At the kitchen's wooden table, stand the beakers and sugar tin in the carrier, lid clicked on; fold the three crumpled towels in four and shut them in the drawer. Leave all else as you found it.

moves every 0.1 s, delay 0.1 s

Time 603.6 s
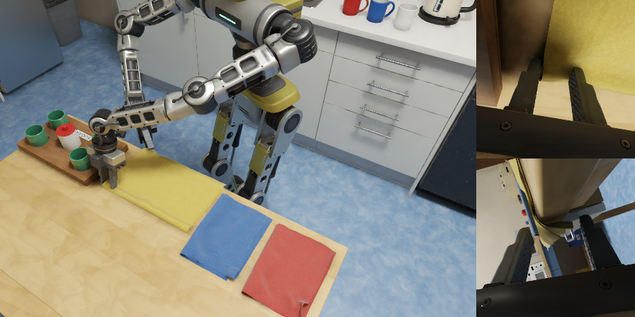C547 R429727469540526412490597523050e404657564 L402723430490596475585496448030e477651449

L504503498
L503503498500500500495
L504503498
L504504498500500500495
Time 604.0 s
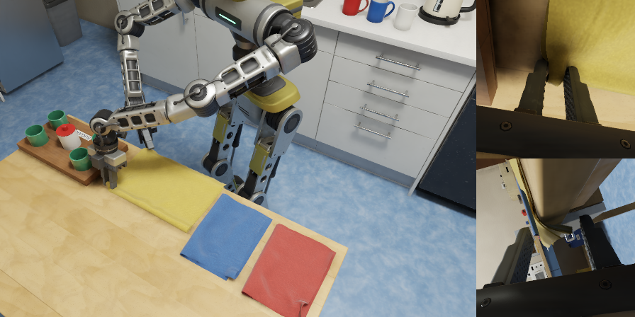C547 R429727469540526412490597523050e404657564 L403723430490596475586495448019e478652447

L504504498
L504504498501500500495
L504503498
L504504498500499499495
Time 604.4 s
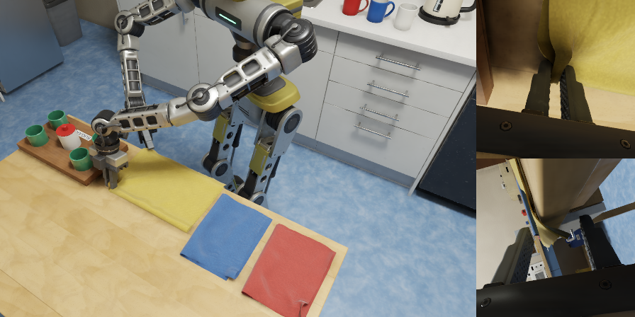C547 R429727469540526412490597523050e404657564 L404723429490596475585496448011e479653445

L504504498
L504503498
L505503497
hold
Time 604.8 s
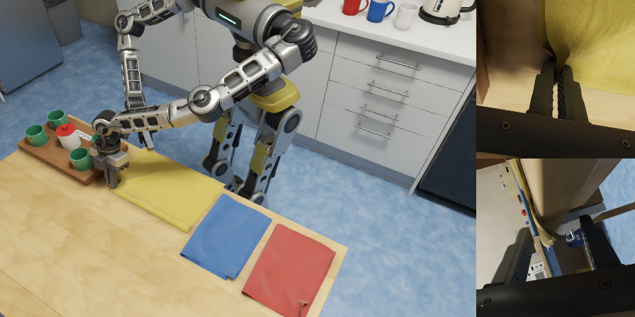C547 R429727469540526412490597523050e404657564 L405722429491596475586495449006e480654444

hold
hold
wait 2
R500498500500500500487
R500496500500500500474
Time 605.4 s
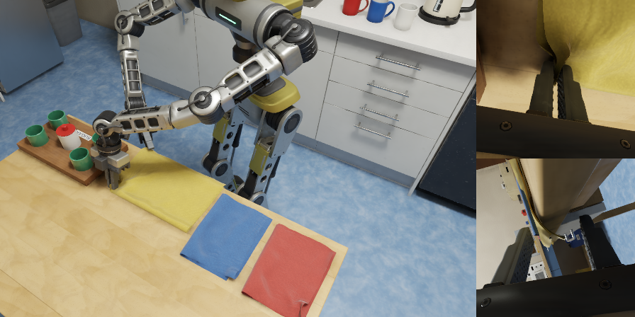C547 R429726469540526412490597523050e404657564 L405722428491596475586495449006e481654443

R500496500
R500496500500500500488
R500496500
R499497500501500500494
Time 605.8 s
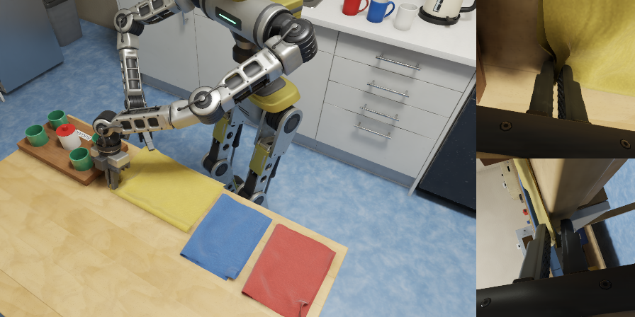C547 R429724469540525412489597523012e403656565 L405722428491596475586495449006e481654443

R499496500500500500494
R499499501 L501504499
R500499501
hold
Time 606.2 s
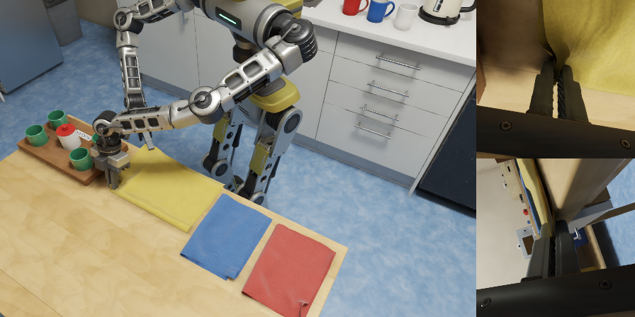C547 R429723469540525412489597523003e403655566 L406723428491596475586495449006e481654443

hold
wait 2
L500500500
hold
hold
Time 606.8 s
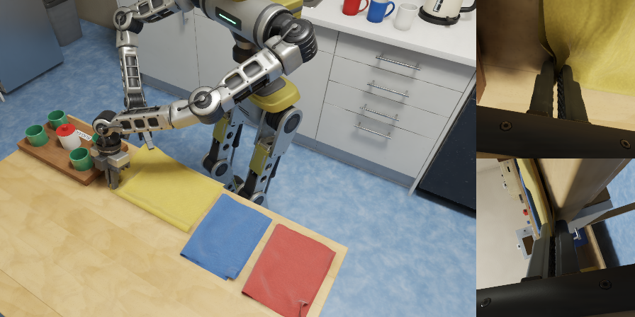C547 R429723469540525412489597523003e403655566 L406722428491596475586495449006e481654443

hold
L500500500
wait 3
R500500500500500500506 L500500500500500500504
hold
R500500500500500500492 L500500500500500500495
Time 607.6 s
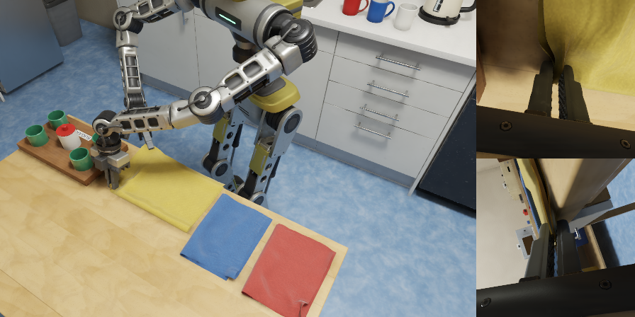C547 R429723469540525412489597523008e403655566 L406722428491596475586495449010e481654443

L500500500500500500495
L500500500500500500495
hold
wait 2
L499501500500500500490
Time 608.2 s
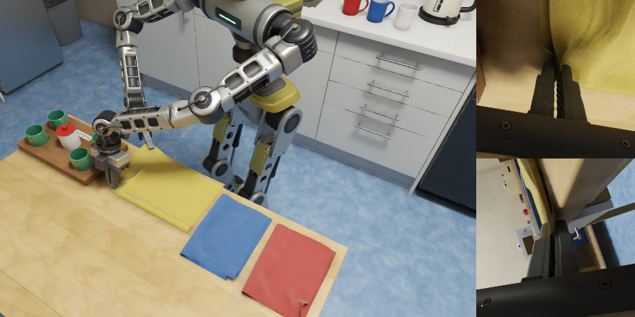C547 R429722469540525412489597523003e403655566 L406722428491596475586494449005e481654443

hold
L500500500
hold
L500501499
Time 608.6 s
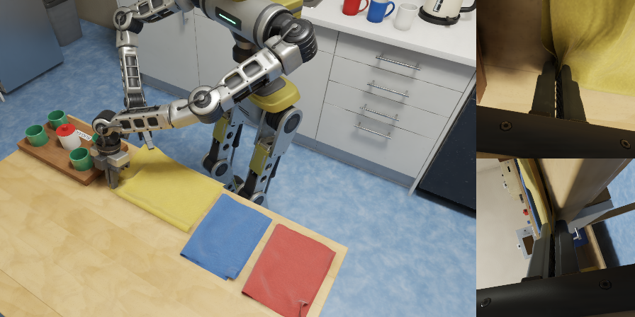C547 R429723469540525412489597523003e403655566 L406722428492596475586494449004e481654443

hold
hold
R500500500
R500499500 L501501499
R500497500501500502500
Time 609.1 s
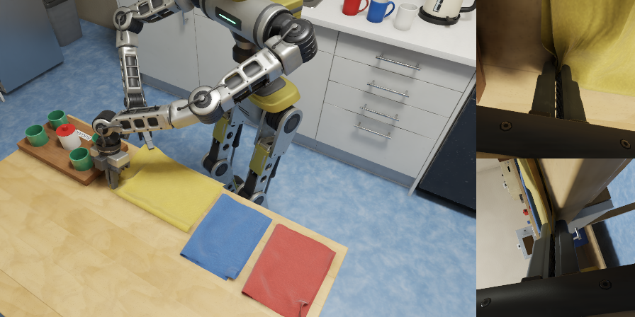C547 R429722469540525412489597523003e403655566 L406722428492596475586494449004e481654443

R501496499501499503500 L502499498501501500500
R502495499501498505500 L502497498
R503492498502498506500 L502494498
R503490498503498508500 L502490499501500500500
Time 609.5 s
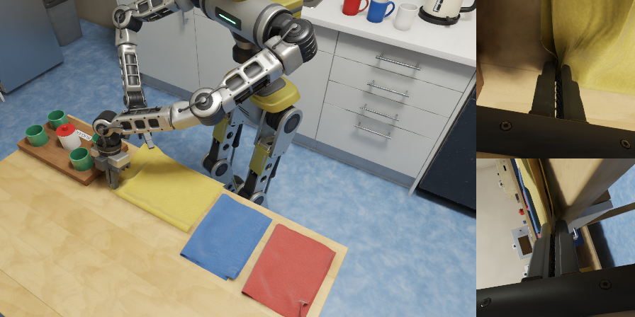C547 R429720469540529413483596524003e402652567 L406721428491597476585495448004e482654441

R504489499503497510500e493483498 L503488498
R505487498503496511500e493481498 L504487497501500500500
R505485497503495513500 L504486497502500499500
R505485497504495514500 L505485497
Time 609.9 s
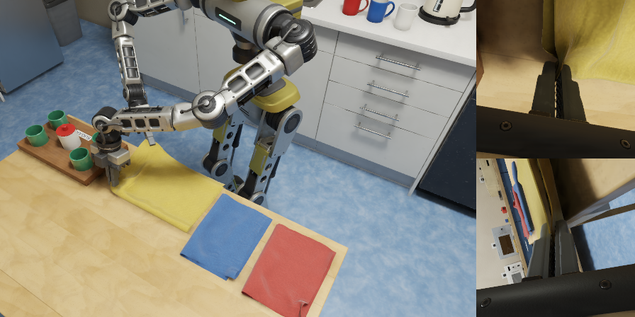C547 R431716468539538416471592528003e400647567 L408717427491597477585495448004e484653437

R507484496504496513500 L506484497502500499500
R509483495504497513500 L508484496
R511483494505498513500 L510483494
R513483493507499512500e498494495 L512483493
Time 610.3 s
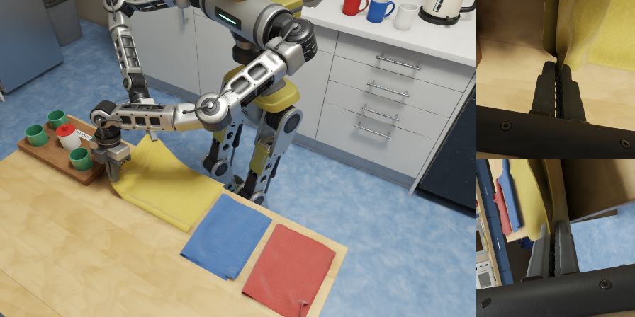C547 R434709466534550421451582531003e398640566 L410710426493598480585495448004e486652433

R514482492507499511500 L513483492501499501500
R515483492507499511500 L514483492
R515483491506500512500 L515483492
R516484491506500512500 L516484491
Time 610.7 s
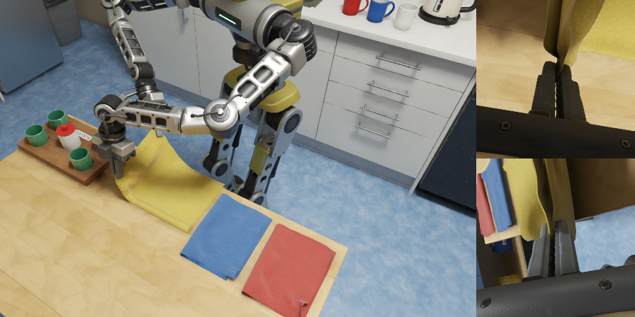C547 R440701463526564427438568538003e397638563 L416702422492598480586497449004e492651425

R516486491507500512500 L517487490501500501500
R517488490508500512500 L517489490
R518489489507501513500e505489456 L518490489501500501500
R519491490507501513500 L519491489
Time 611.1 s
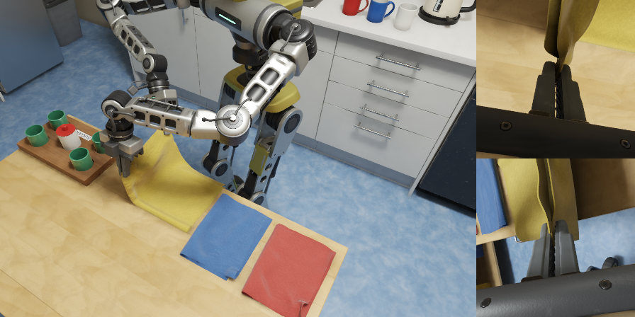C547 R447695459513574435427552544003e397635550 L423696418491598481586498449004e499650418

R519493489507500513500 L520493489501500501500
R519494489508500513500 L520494489501500502500
R520497489507500512500 L520497489501500502500
R521500489506500511500e523492457 L520500489501500502500
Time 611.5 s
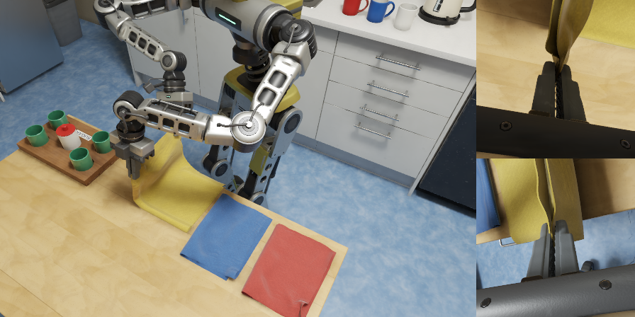C547 R455691454498582443419531549003e402631529 L432692413489598482586500449004e508651413

R520503488506500510500e526492459 L520504489501500502500
R520507488506500510500 L520507488502500503500
R520510490505500508500 L520511489502500503500
R519512490503500507500 L519512489502500503500
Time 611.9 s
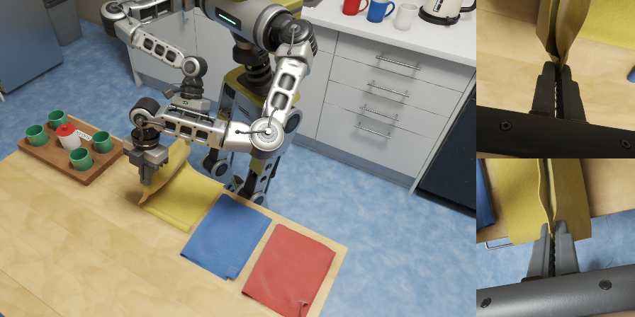C547 R464693448484586451415513551003e412628511 L440694408486598484586504448004e519652408

R518515490503500506500 L517515490502500503500
R518517491503500505500 L517517490502500504500
R517517491502500504500 L516517491502500504500
R515517491502500504500 L515517492502500504500
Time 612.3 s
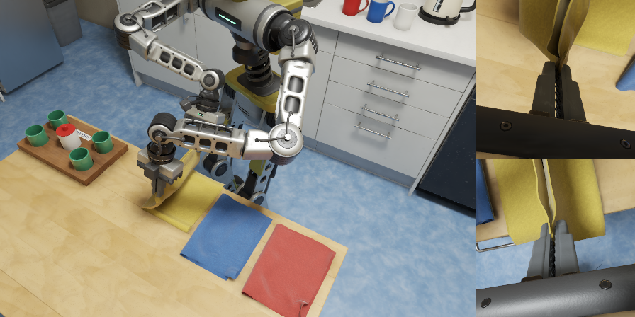C547 R473700443476587456414502552003e426633498 L449701402480597487585511449004e533655406

R514516492502500503500 L514517492502500504500
R514515493501499502500 L514516492502500504500
R512513494501499502500 L512513493502500503500
R510512495501500502500 L509511495502500503500
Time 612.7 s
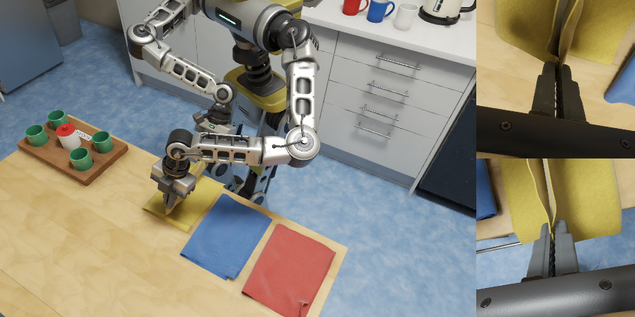C547 R479707440472587458414497551003e434637494 L455708399475596490584517449004e542657407

R508509496 L507509495501500503500
R506507497501500501500 L506508496501500502500
R504505497 L505505497501500501500
R503504498e504506500 L503504499
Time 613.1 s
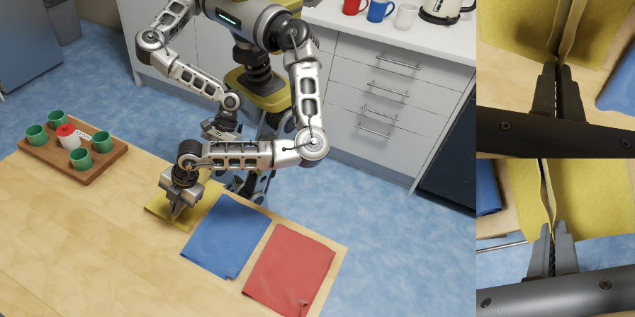C547 R482711438470586459414495552003e438639492 L458712397472596492584520449004e545657407

R502502499e502507501 L502502499
Re500503501
L500500500
L500500500500500501500
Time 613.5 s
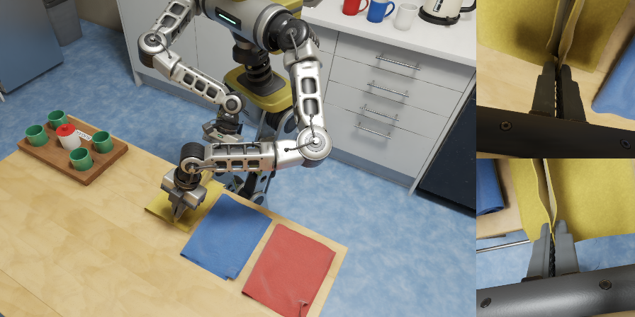C547 R483712437470587460414495551003e439641493 L459713396472596493584521449004e546657407

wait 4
R500500501
hold
hold
hold
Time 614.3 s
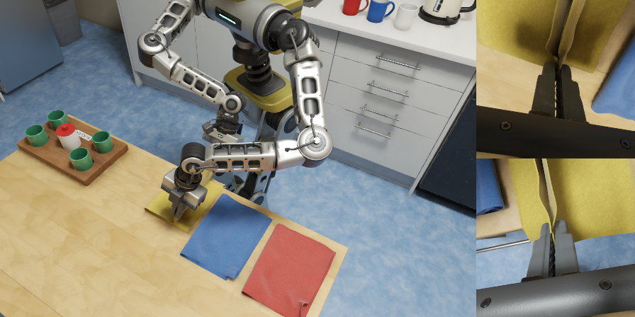C547 R483712438470587460414495551003e439641493 L459713397471595493584521449004e547657407

L499500500
L498500501 B500500501
R499500501 L498500501 B500500503
R498500501500501500500 L498500501 B500500506
R498499501 L497500501500501500500 B500500508
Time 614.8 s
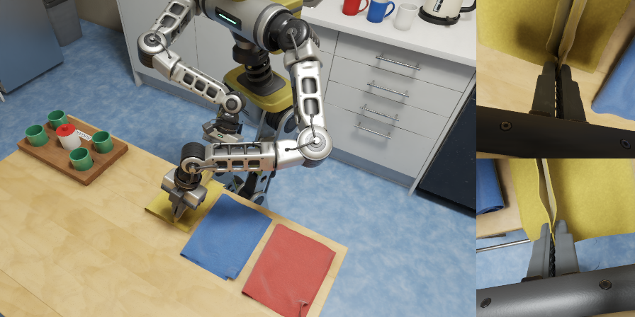C547 R483712438471587459414495551003e439641492 L459713397471595492584521450004e547657407

R497499501500501500500 L495500502 B500500510
R496500502500502501500 L493500503500502500500 B500500513
R494500502 L491500503500502500500 B500500515
R493500502500502500500 L490500504500502500500 B500500516
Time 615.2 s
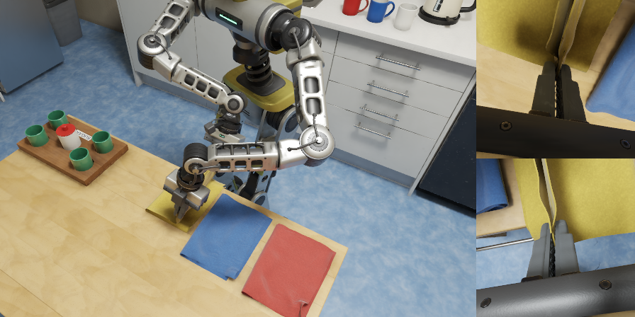C547 R485711437471586459413494550003e439641490 L462713396472596492585521451004e549658409

R491500503500503500500 L487500505500503500500 B500500518
R491500503500503500500 L486500505500503501500 B500500520
R490500503500503500500 L485500506500503501500 B500500521
R489500504500504500500 L483500507500504500500 B500500521
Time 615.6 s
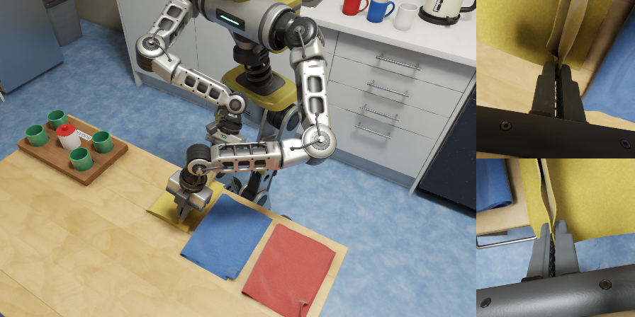C547 R486712437472586458413495548003e438641486 L463713395471595492585521452004e550659411

R488500504501504500500 L481500507500504500500 B500500522
R487500504501504500500 L481500507500504500500 B500500523
R487500505500504500500 L482499507500504500500 B500500524
R487500505500504500500 L481499508500504501500 B500500523
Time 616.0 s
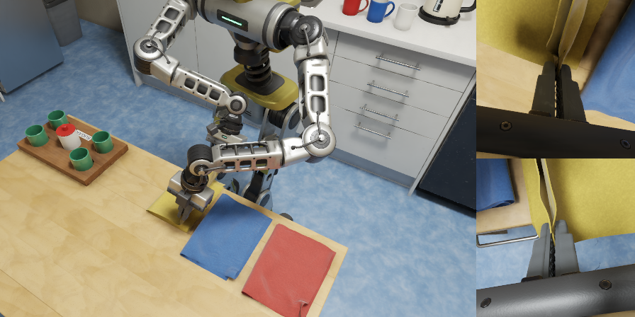C547 R486712436472587459412495548003e438641484 L464713394472596492586521453004e550660413

R486500505500505501500 L480500508500504501500 B500500523
R487500504500505501500 L479500508500505500500 B500500522
R487500504500504500500 L480500508500504500500 B500500522
R487500505500504500500 L481500508500504500500 B500500520
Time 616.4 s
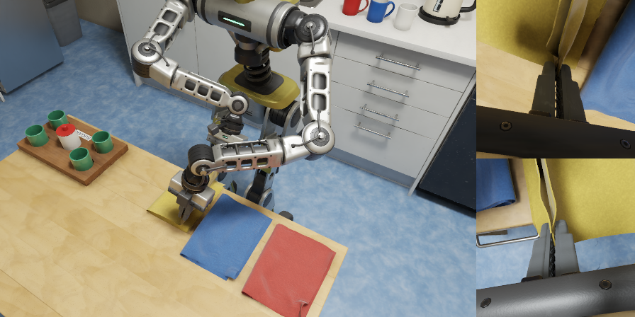C547 R486712436472586458412495548003e436641479 L464713395472596492586521453004e550660417

R487500505500504500500 L481500507500504500500 B500500519
R488500504501504500500 L482500506500504501500 B500500518
R489500503501504500500 L483500506500504501500 B500500516
R490500503500504500500 L485500506500503500500 B500500514
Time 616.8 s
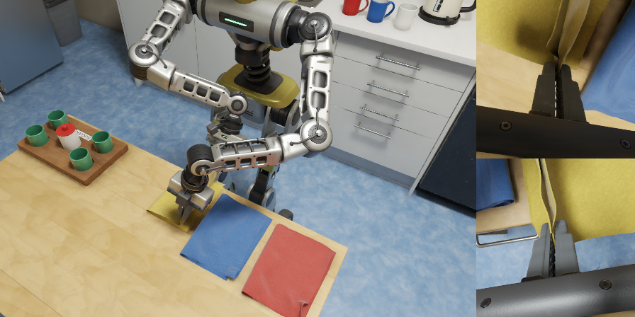C547 R486711436472587459413495549003e435641476 L463713395471595492585522452004e549661419

R490500504500503500500 L486500506500503500500 B500500512
R491500503500502501500 L487500505500503500500 B500500510
R493500502500502501500 L489500504500502500500 B500500508
R494500502500502500500 L491500504500502501500 B500500505
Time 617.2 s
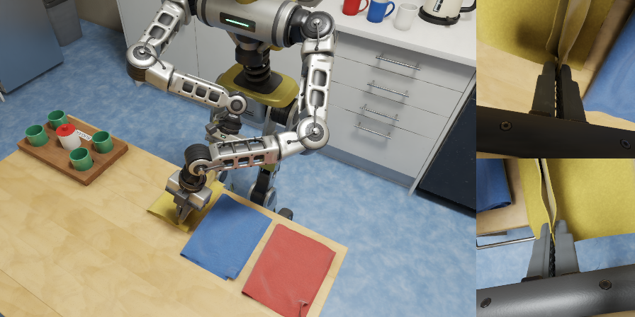C547 R485711437471586459413494549003e434641474 L462713395472596492585521452004e546660421

R495500502500502500500 L493500503
R496500502 L494500502500501500500
R497500501500501500500 L496500501
L498500501500501500500
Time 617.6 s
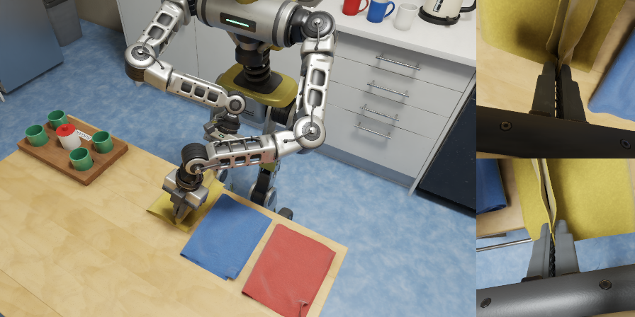C547 R483711437470586459414495551003e433641474 L460713396471596492584521450004e545660421

hold
hold
R500500500
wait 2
R501501500501500501500 L501501499501500502500
R502503499502500503500 L502502499502500504500
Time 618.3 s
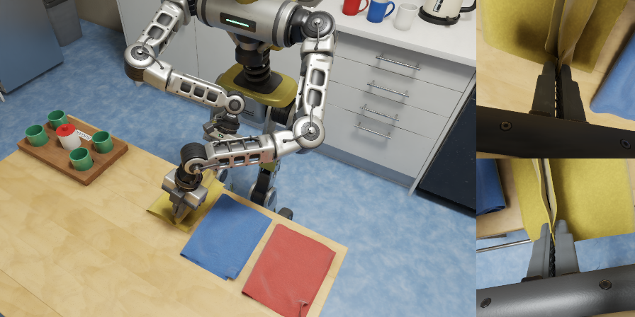C547 R483711437470586459414495551003e433641475 L460713396471596493584521450004e544660421

R503506498504500505500 L504504498504500507500
R504507497505500506500 L505505497506500510500
R505507497505500506500 L505506497506500511500
R505507498505500506500 L505506497506500511500
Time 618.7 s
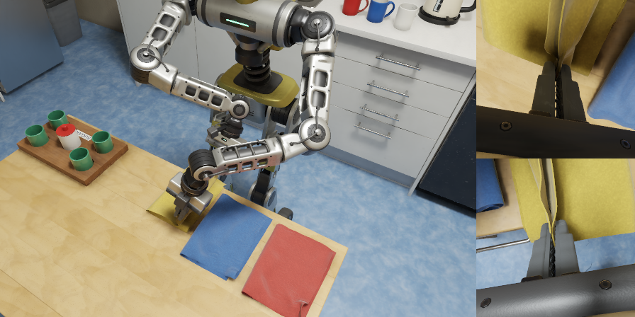C547 R484714436465586464415487551003e438642473 L461714396462593498581532451004e549662422

R505507498505500506500 L504505497506500511500
R505507498504500506500 L504504497505499510500
R503505498503500505500 L504504498504499507500
R502503498502500503519 L503502498503500505518
